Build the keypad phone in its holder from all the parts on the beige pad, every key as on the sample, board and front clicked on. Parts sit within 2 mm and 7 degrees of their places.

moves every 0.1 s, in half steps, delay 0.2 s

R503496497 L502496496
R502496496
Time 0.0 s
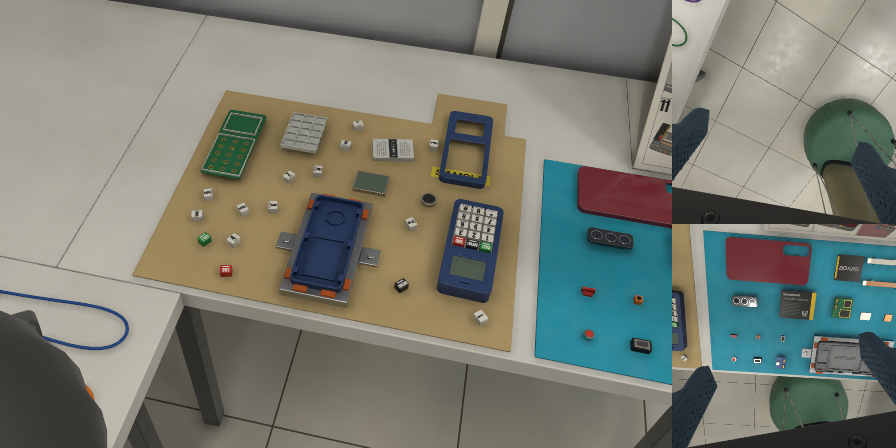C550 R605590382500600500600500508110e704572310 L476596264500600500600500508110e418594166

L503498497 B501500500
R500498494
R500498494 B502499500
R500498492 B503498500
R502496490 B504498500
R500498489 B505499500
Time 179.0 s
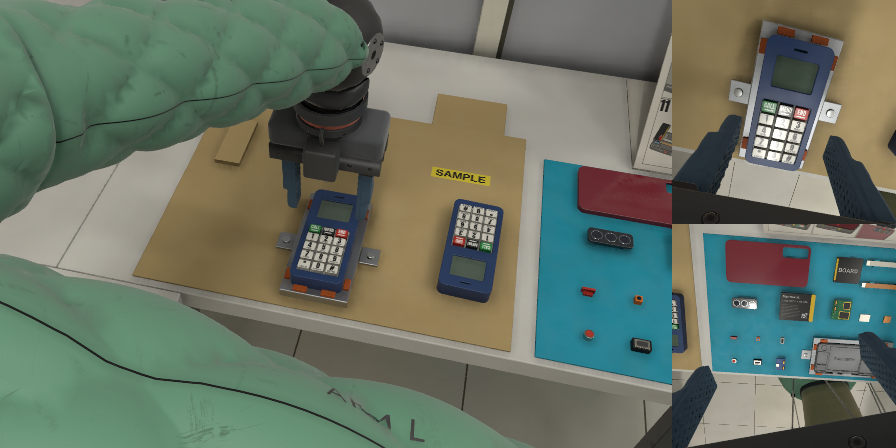C550 R606590383500600500600500508110e725575391 L500642375500600501598501479064e451535271

L491470454
L492484461
L497492476
hold
hold
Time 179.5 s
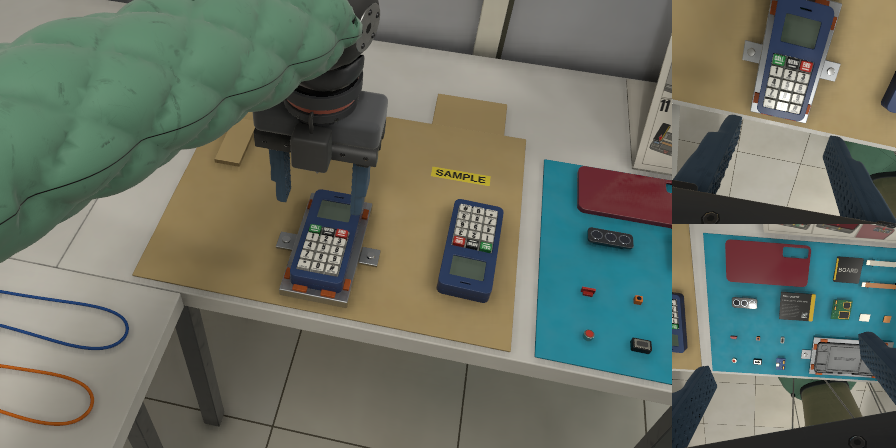C550 R606590383500600500600500508110e725575391 L498631366500600501598500479064e448540256

hold
hold
hold
hold
L499496496
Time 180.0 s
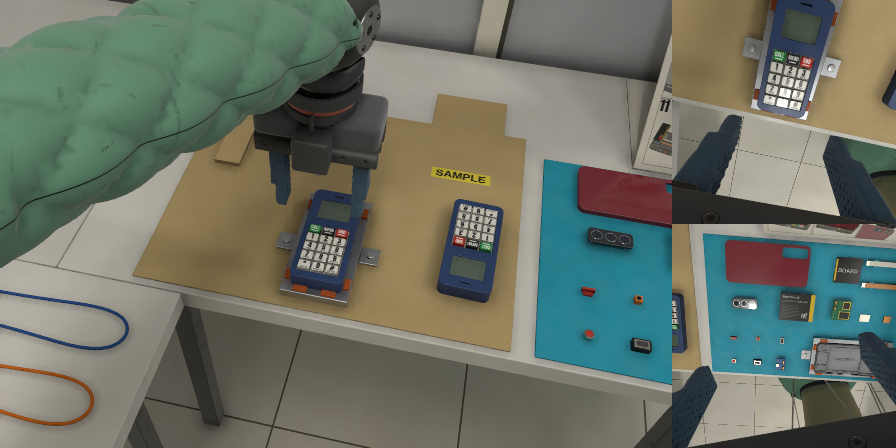C550 R606590383500600500600500508110e725575391 L498631366499600500598501479064e448540255

hold
hold
hold
hold
hold
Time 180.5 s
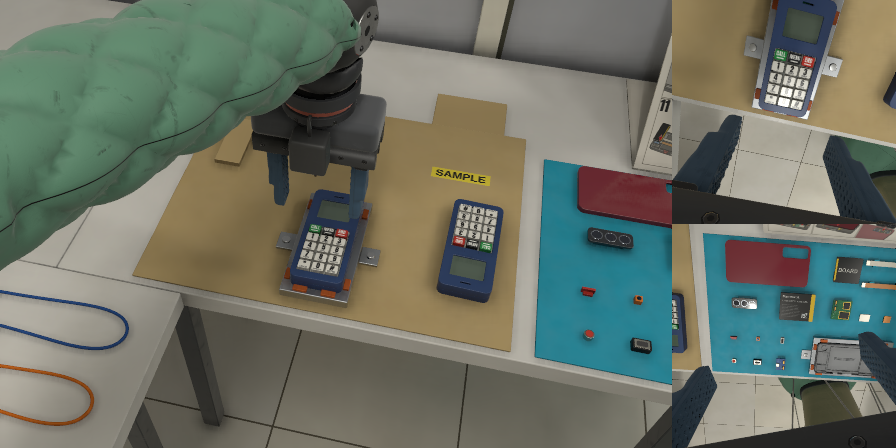C550 R606590383500600500600500508110e725575391 L498631365500600500598501479064e447540255

hold
hold
hold
hold
hold
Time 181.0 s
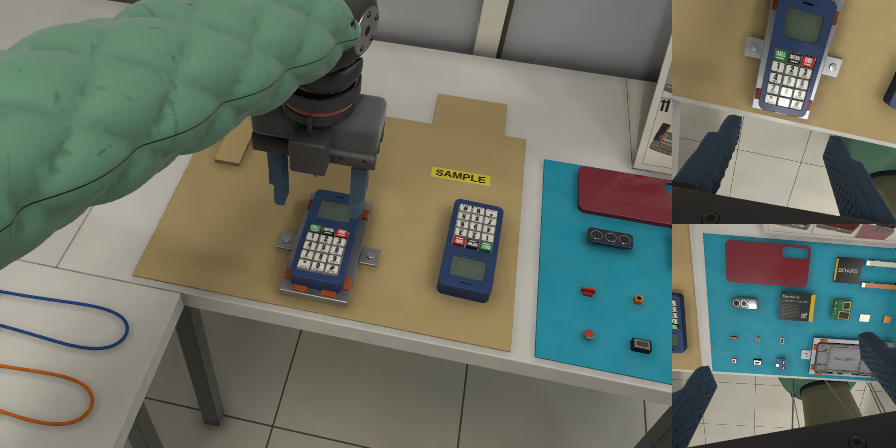C550 R606590383500600500600500508110e725575391 L498631365499600500598501479064e447540255

done
